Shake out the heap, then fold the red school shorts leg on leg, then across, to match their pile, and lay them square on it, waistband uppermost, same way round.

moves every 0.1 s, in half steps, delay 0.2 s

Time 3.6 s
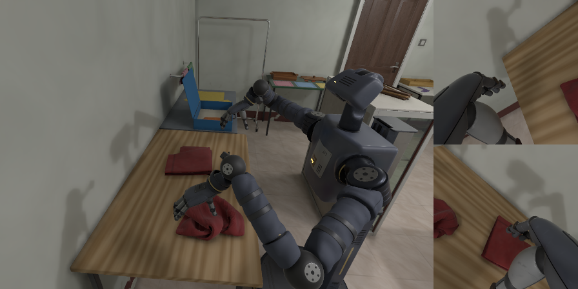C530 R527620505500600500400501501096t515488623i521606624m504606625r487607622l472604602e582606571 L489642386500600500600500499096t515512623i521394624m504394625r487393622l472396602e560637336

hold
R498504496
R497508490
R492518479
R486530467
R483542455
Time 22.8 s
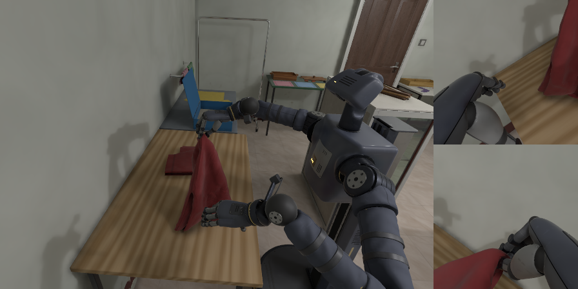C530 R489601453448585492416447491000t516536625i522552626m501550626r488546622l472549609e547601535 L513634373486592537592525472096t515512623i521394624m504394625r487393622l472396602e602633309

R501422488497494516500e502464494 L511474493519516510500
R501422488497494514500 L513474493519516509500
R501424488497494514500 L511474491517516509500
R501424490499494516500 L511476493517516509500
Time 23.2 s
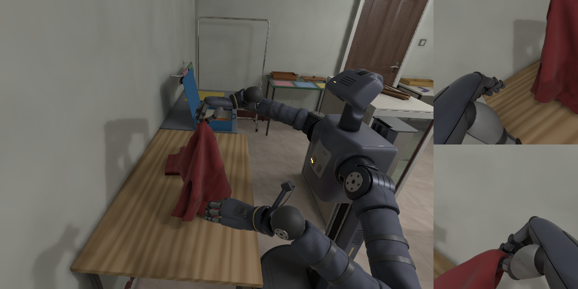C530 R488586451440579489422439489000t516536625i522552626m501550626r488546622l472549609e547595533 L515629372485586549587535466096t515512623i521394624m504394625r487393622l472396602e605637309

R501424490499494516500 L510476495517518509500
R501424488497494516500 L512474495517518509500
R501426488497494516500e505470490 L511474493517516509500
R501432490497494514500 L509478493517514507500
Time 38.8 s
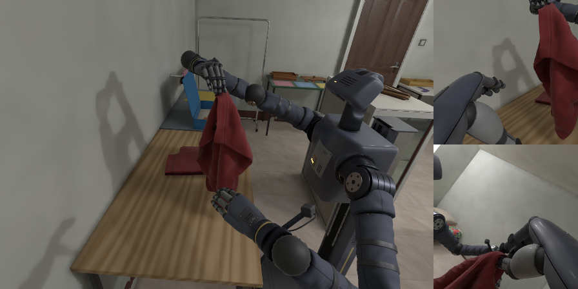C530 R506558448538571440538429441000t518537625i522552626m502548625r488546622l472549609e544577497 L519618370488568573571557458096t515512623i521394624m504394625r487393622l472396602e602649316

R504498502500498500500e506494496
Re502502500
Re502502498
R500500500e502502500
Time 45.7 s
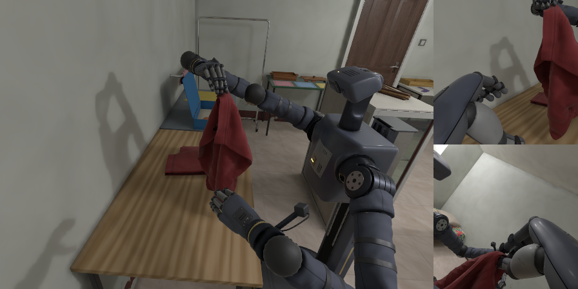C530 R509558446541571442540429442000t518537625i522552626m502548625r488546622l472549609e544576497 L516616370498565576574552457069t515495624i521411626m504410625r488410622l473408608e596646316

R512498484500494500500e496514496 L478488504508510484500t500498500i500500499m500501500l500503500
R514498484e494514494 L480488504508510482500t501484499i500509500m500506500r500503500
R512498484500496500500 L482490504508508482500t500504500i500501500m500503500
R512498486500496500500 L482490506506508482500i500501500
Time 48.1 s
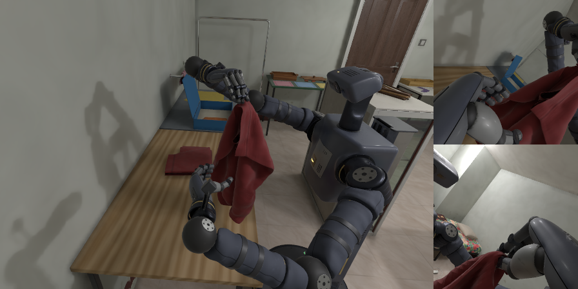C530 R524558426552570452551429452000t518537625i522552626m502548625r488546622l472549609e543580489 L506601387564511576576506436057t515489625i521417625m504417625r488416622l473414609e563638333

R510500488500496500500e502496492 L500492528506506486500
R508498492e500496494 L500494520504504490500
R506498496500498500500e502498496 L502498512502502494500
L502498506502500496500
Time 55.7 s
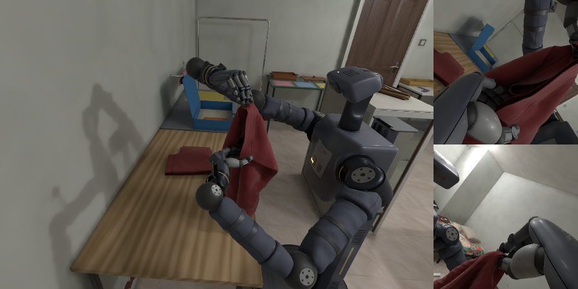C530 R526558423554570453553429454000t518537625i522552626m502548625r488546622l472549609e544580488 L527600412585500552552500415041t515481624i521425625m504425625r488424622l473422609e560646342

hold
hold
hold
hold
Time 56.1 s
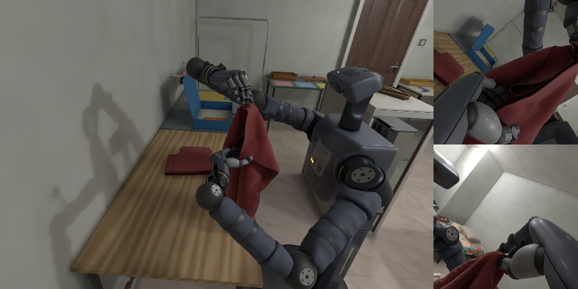C530 R526558423554570453553429454000t518537625i522552626m502548625r488546622l472549609e544580488 L527600412585500552552500415041t515481624i521425625m504425625r488424622l473422609e560646342

hold
hold
hold
hold
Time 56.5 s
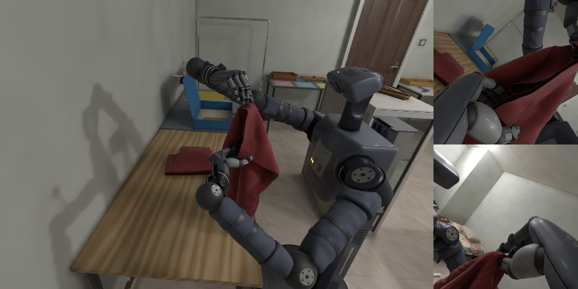C530 R526558423554570453553429454000t518537625i522552626m502548625r488546622l472549609e544580488 L527600412585500552552500415041t515481624i521425625m504425625r488424622l473422609e560646342

hold
hold
hold
hold
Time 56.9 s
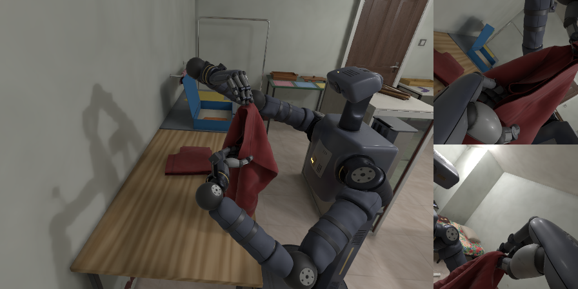C530 R526558423554570453553429454000t518537625i522552626m502548625r488546622l472549609e544580488 L527600412585500552552500415041t515481624i521425625m504425625r488424622l473422609e560646342

hold
hold
hold
hold
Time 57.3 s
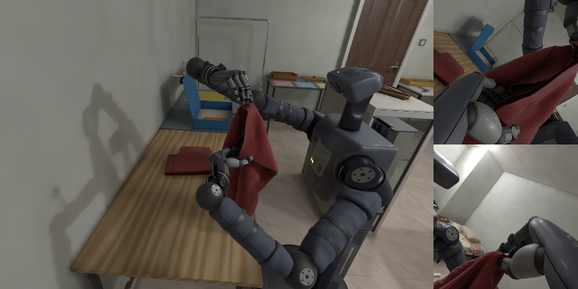C530 R526558423554570453553429454000t518537625i522552626m502548625r488546622l472549609e544580488 L527600412585500552552500415041t515481624i521425625m504425625r488424622l473422609e560646342

hold
hold
hold
hold
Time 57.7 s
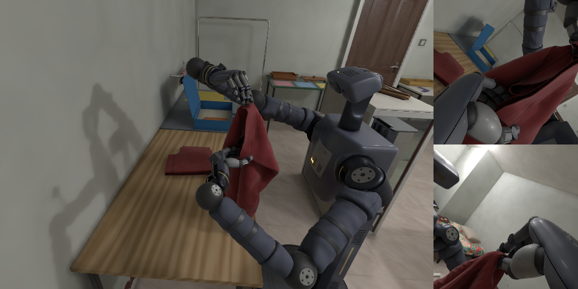C530 R526558423554570453553429454000t518537625i522552626m502548625r488546622l472549609e544580488 L527600412585500552552500415041t515481624i521425625m504425625r488424622l473422609e560646342

hold
hold
hold
hold
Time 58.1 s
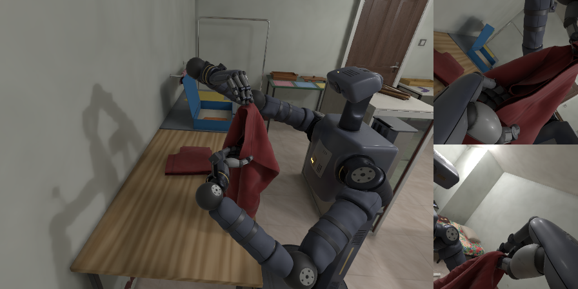C530 R526558423554570453553429454000t518537625i522552626m502548625r488546622l472549609e544580488 L527600412585500552552500415041t515481624i521425625m504425625r488424622l473422609e560646342

hold
hold
hold
hold
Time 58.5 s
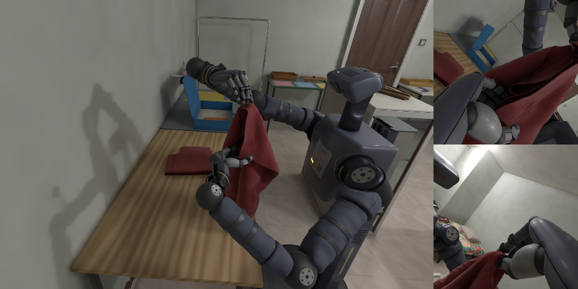C530 R526558423554570453553429454000t518537625i522552626m502548625r488546622l472549609e544580488 L527600412585500552552500415041t515481624i521425625m504425625r488424622l473422609e560646342

hold
hold
hold
hold
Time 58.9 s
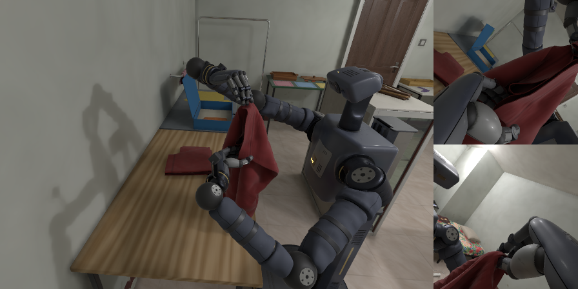C530 R526558423554570453553429454000t518537625i522552626m502548625r488546622l472549609e544580488 L527600412585500552552500415041t515481624i521425625m504425625r488424622l473422609e560646342

hold
hold
hold
hold
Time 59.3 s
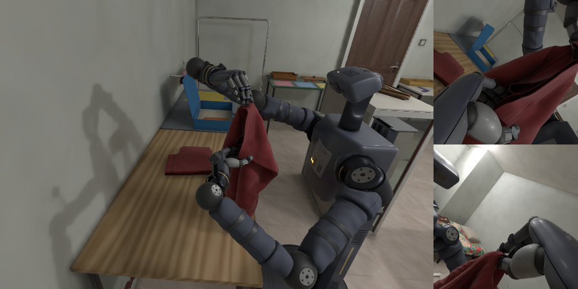C530 R526558423554570453553429454000t518537625i522552626m502548625r488546622l472549609e544580488 L527600412585500552552500415041t515481624i521425625m504425625r488424622l473422609e560646342

hold
Lt500496500i500505500m500504500r500505500l500506500
hold
Lt500496500i500505500m500504500r500505500l500505500
Lt500497500i500505500m500504500r500505500l500505500
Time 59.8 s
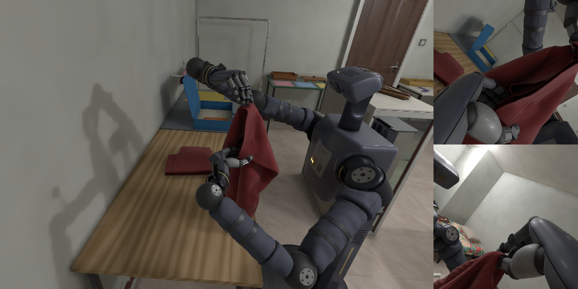C530 R526558423554570453553429454000t518537625i522552626m502548625r488546622l472549609e544580488 L527600412585500552552500415035t515478624i521429625m504428625r488428622l473427609e560646342

Lt500497500i500505500m500504500r500505500l500505500
Lt500497500i500505500m500504500r500505500l500505500
Lt500497500i500506500m500504500r500505500l500505500
Lt500497500i500506500m500504500r500505500l500505500
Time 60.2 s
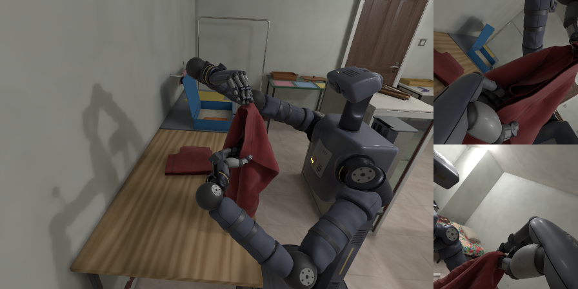C530 R526558423554570453553429454000t518537625i522552626m502548625r488546622l472549609e544580488 L527600412585500552552500415026t515475624i521434626m504432625r488433622l472432609e560646342

Lt500497500i500506500m500504500r500505500l500505500
Lt499496500i500506499m500504500r500505500l500505500
Lt499496500i500506499m500504500r500505500l500505500
Lt500496500i500505500m500504500r500505500l500505500
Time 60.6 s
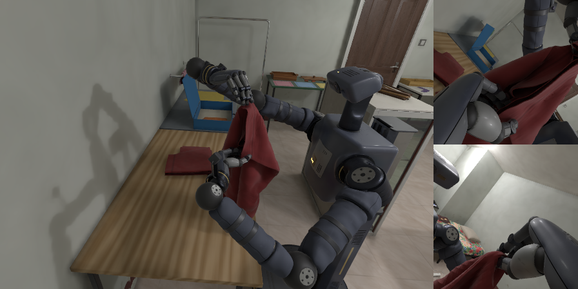C530 R526558423554570453553429454000t518537625i522552626m502548625r488546622l472549609e544580488 L527600412585500552552500415015t515471624i521442625m504438625r488440622l472439609e560646342

Lt500496500m500504500r500505500l500505500
Lt500496500i500504500m500504500r500505500l500505500
Lt500496500i500505500m500504500r500505500l500505500
Lt500496500i500505499m500505500r500505500l500505500
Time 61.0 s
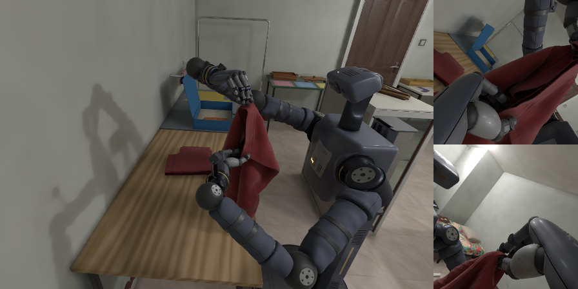C530 R526558423554570453553429454000t518537625i522552626m502548625r488546622l472549609e544580488 L527600412585500552552500415007t515467624i521446625m504442625r488445622l472445609e560646342

Lt500495500i500505499m500505500r500506500l500505500
Lt500495500i500505499m500505500
Lt500494500m500505500
Lt500492499m500505500
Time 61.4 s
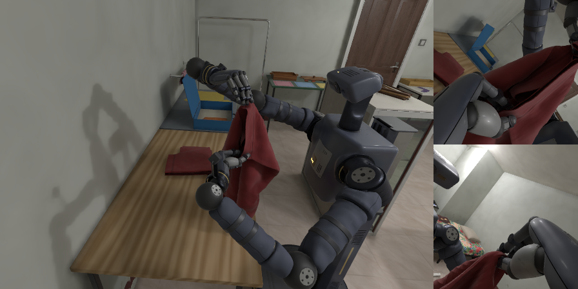C530 R526558423554570453553429454000t518537625i522552626m502548625r488546622l472549609e544580488 L527600412585500552552500415001t515465625i521449626m504447625r488452622l472450609e560646342

Lt500495499i499503499m500501500
Lt502480493i498511496m500504497
Lt504465485i497518492m501508495
Lt506455475i497525487m501512493
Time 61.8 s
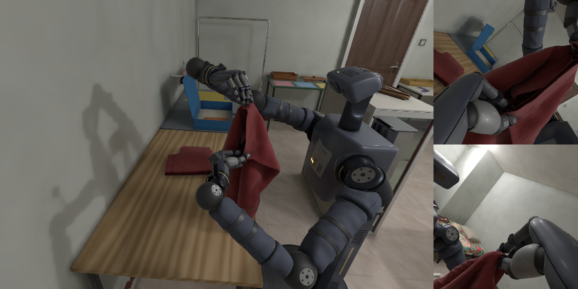C530 R526558423554570453553429454000t518537625i522552626m502548625r488546622l472549609e544580488 L527600412585500552552500415000t515464626i521449626m504450626r488453622l472451609e560646342

hold
hold
Lt507459476
hold
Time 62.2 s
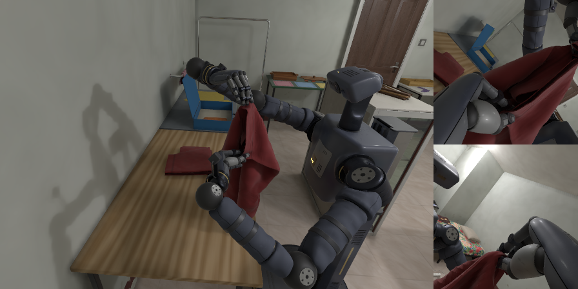C530 R526558423554570453553429454000t518537625i522552626m502548625r488546622l472549609e544580488 L527600412585500552552500415000t514461625i522449626m503450625r488453622l472451609e560646342

hold
hold
hold
hold
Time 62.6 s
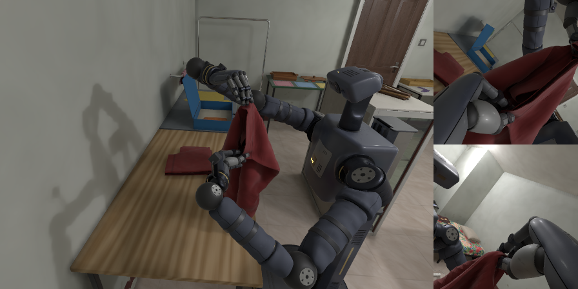C530 R526558423554570453553429454000t518537625i522552626m502548625r488546622l472549609e543580488 L527600412585500552552500415000t514460625i522449626m503450625r488453622l472451609e560646342

hold
hold
hold
hold
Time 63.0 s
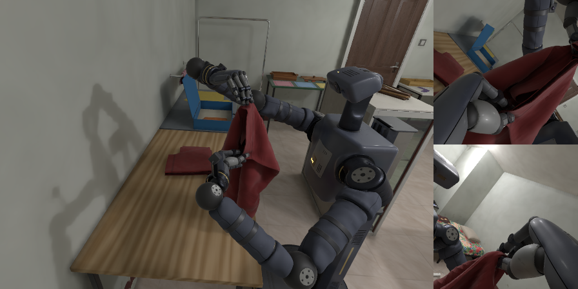C530 R526558423554570453553429454000t518537625i522552626m502548625r488546622l472549609e543580488 L527600412585500552552500415000t514460625i522449626m503450625r488453622l472451609e560646342

hold
hold
hold
R500500504502502500500 L500498498498500502500
R498500506502504500500 L496496496498498506500
